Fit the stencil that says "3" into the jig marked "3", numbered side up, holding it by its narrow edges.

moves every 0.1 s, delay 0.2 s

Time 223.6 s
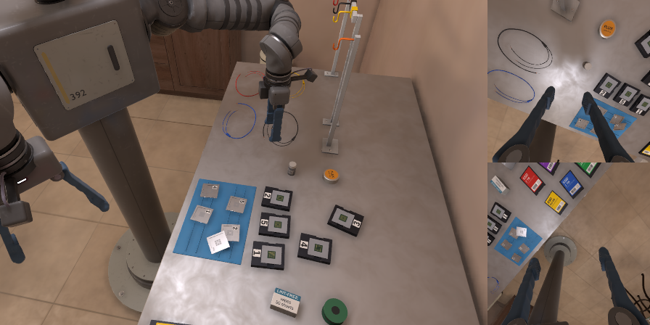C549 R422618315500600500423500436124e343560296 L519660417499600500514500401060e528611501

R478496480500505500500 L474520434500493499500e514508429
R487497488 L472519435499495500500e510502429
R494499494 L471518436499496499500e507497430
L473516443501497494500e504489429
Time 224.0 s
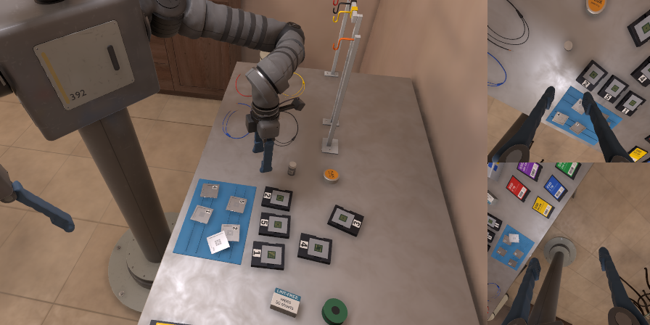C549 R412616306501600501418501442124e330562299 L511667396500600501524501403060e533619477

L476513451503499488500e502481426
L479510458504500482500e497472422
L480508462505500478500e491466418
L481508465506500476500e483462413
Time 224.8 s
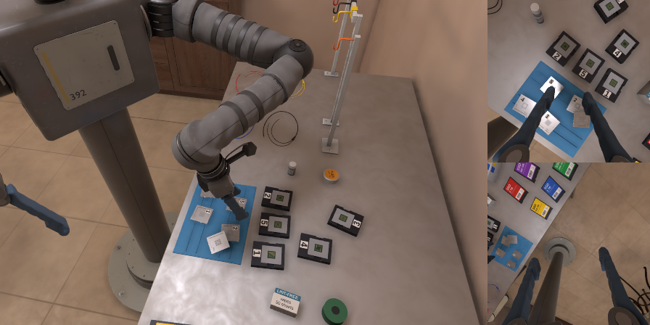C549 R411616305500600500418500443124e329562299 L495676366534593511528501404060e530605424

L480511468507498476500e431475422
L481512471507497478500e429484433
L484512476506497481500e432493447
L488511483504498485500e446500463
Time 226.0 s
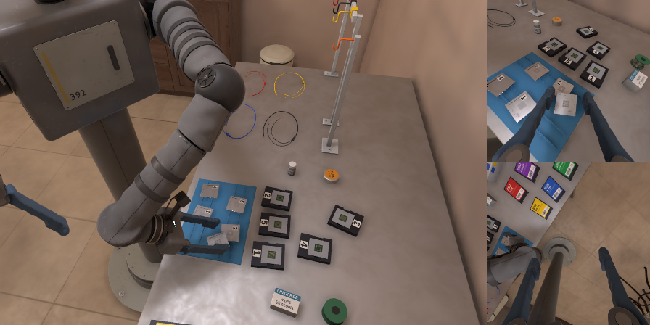C549 R411616305500600500418500443124e329563299 L484684349572565526533500406060e488594379

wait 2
L501506499
L501512499
L501515499499500500500
L500514499
L500511500
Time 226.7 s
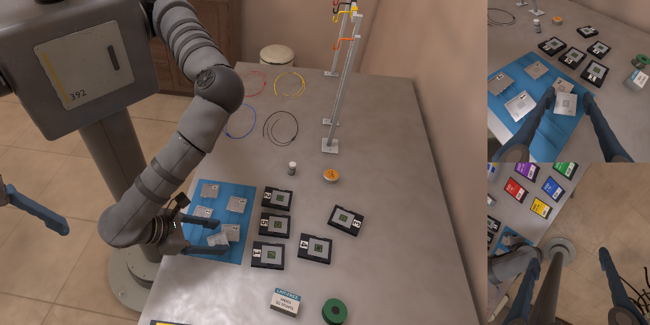C549 R411616305500600500418500443124e329563299 L484685349572565526534500406060e487595379

L500507500
L501504500
hold
L500501500
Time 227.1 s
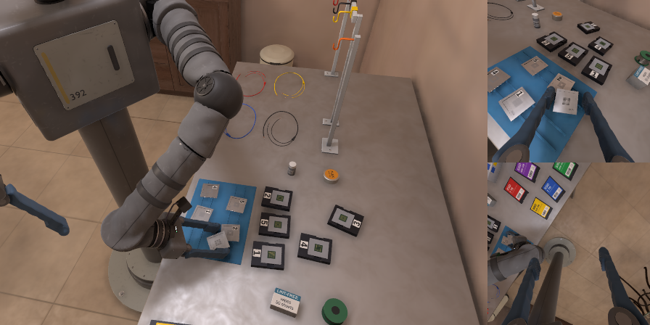C549 R411616305500600500418500443124e329563299 L484689349572565525534499406060e487598379

hold
hold
L500500500500500500491
hold
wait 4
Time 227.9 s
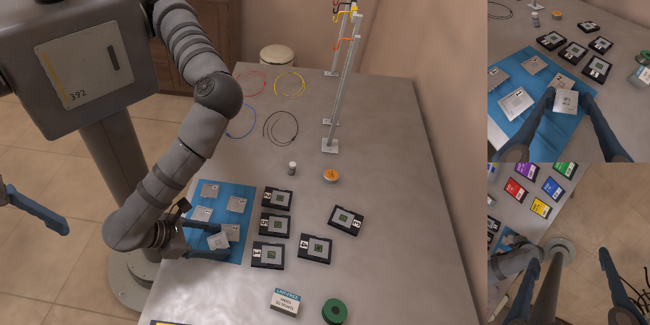C549 R411616305500600500418500443124e329563299 L484690349572565525534499406060e487599379

L500500500500500500493
hold
hold
hold
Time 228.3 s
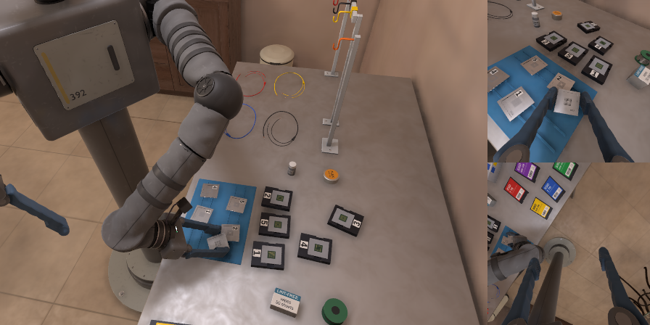C549 R411616305500600500418500443124e329563299 L484690349572565525534499406048e487599379

L500500500500500500494
hold
hold
L500500501500497500500
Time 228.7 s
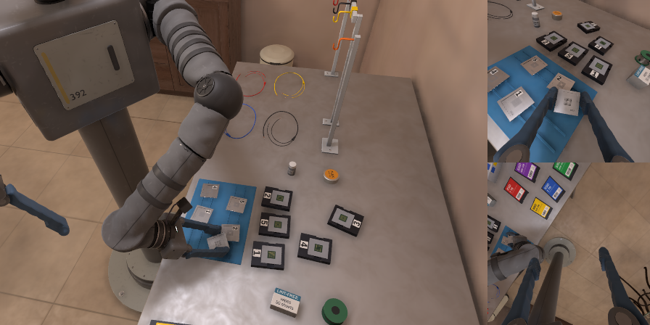C549 R411616305500600500418500443124e329563299 L484690349572565525534499406048e487599379

L501500501499494500510
L501500501499494500509
hold
L500500501500498500500
hold
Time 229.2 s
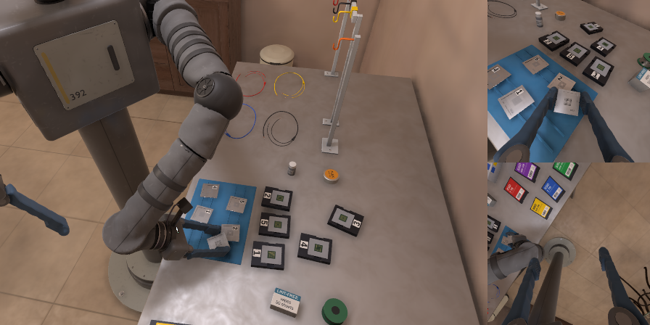C549 R411616305500600500418500443124e329563299 L484690349570565528538499408048e487599379

hold
hold
L499500499500502501500
L499500499500504501500
L499500499
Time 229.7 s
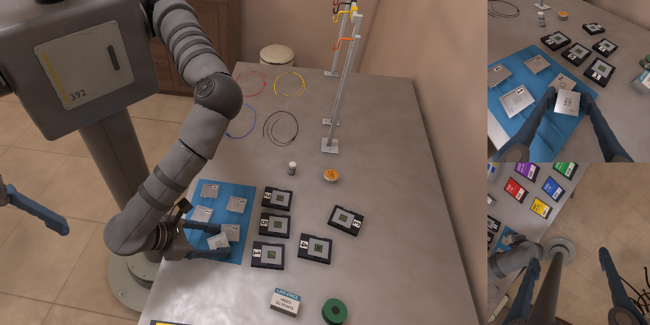C549 R411616305500600500418500443124e329563299 L485689349570565529540499408057e487599379

hold
hold
hold
hold
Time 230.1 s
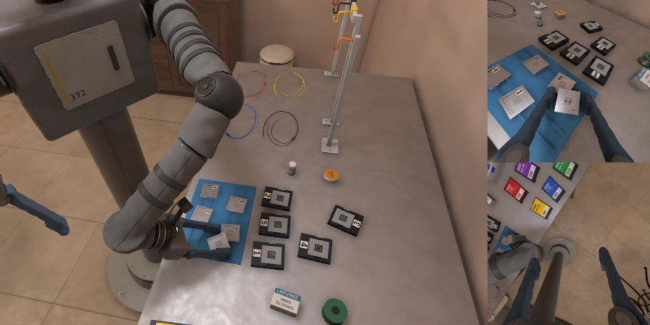C549 R411616305500600500418500443124e329563299 L484690349570566527536499407057e487599379

hold
hold
L500500499500501500500
L500500499500501500493
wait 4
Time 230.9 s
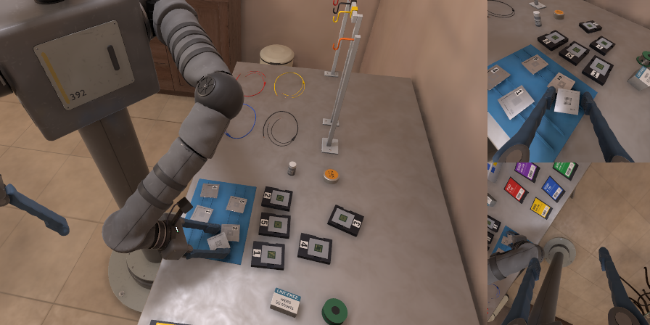C549 R411616305500600500418500443124e329563299 L484690349570566526536499407057e487599379

hold
L500500500500500500494
hold
hold
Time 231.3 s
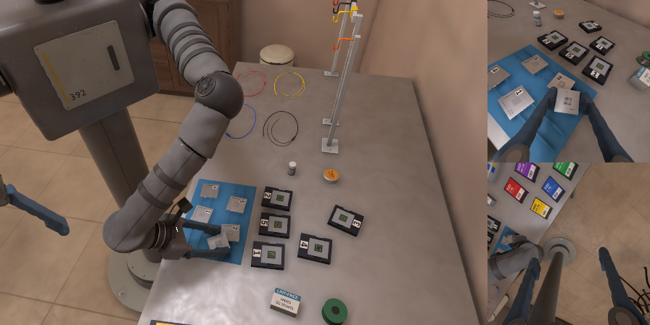C549 R411616305500600500418500443124e329563299 L484690349571566526536499407049e487599379

hold
L504492501500501500494
L512485502500503500500
L528478505500508501500
L543477509500512502500e543473525
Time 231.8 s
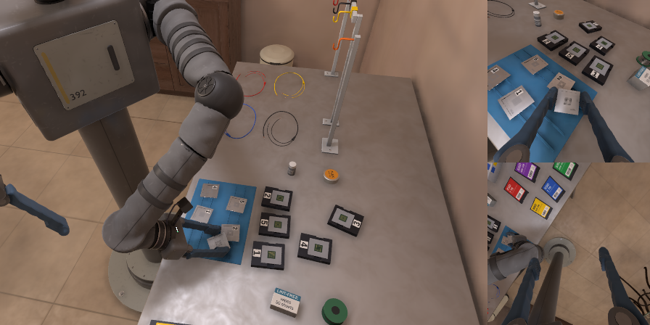C549 R411616305500600500418500443124e329563299 L484689349571566526535499406048e487598379

L555480512500516503500e553473535
L561484513500518503500e555475542
L563488513500519503500
L563491513500519503500
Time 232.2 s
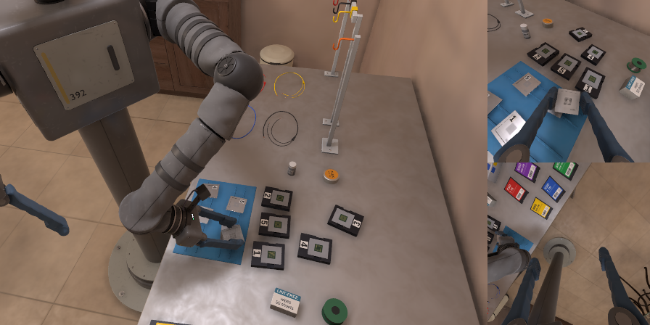C549 R411616305500600500418501443124e329563299 L496682351572567517524499403048e499590386

L564494513500519503500
L564497513500519503500
L564498513500519503500e542491564
L563500513500519503500
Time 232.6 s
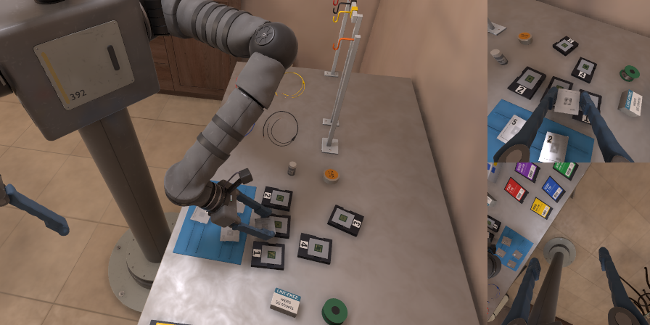C549 R411616305500600500418501443124e329563299 L517679355571570502502500400048e517583402

L564502514500519503500
L563504513501519503500
L564506514501519503500
L562508513501519503500
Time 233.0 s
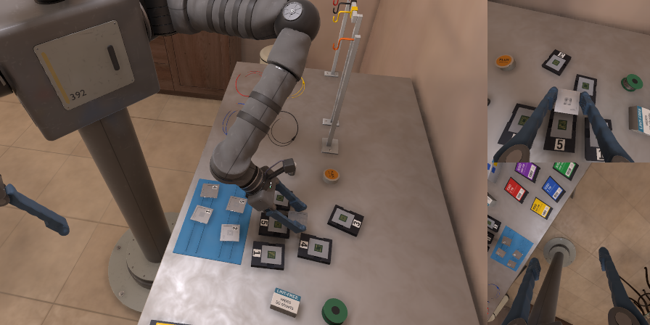C549 R411616305500600500418501443124e329563299 L539679358567573487481500402048e530580423

L556511512501518503500
L548513510500516502500
L535514508500511502500e506516533
L524514506500507501500e504519524
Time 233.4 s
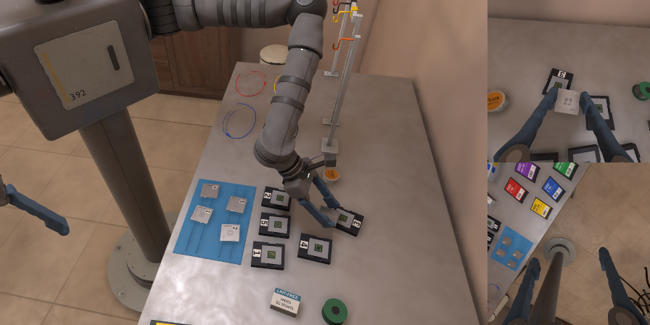C549 R411616305500600500418501443124e329563299 L559681362561575475460501408048e537581443

L513511503e502517514
L507507501
L503504500
L501502500
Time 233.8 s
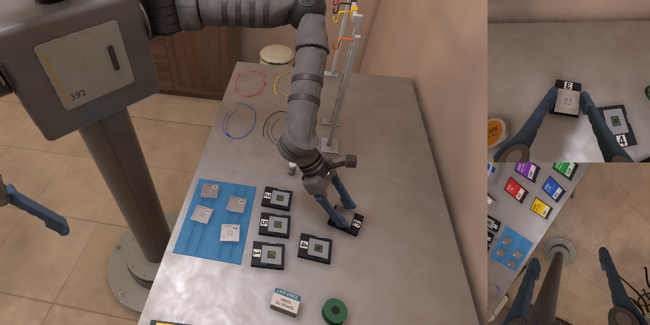C549 R411616305500600500418501443124e329563299 L569686364556577469451501413048e539587452

hold
hold
hold
hold
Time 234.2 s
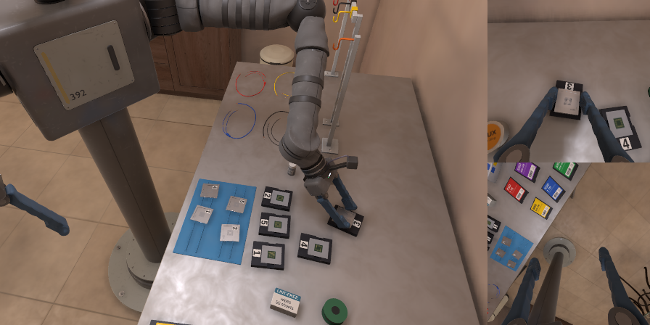C549 R411616305500600500418500443124e329563299 L569687364556576469451501413048e539588452

hold
L500501500499500500500
L500502500498500500500
L500503500
L500503500498500499500
L500503499
L499503500
